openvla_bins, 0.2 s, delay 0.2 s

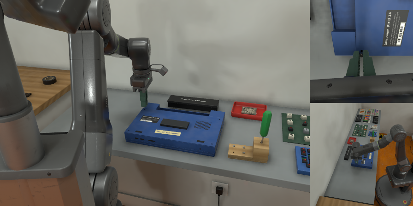R -42 0 1159, 5 88 47, -25 47 -85, 6. Base. Camera 1438, -5 -88 -47

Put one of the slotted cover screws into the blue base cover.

128 131 129 128 128 128 15 128 128 128
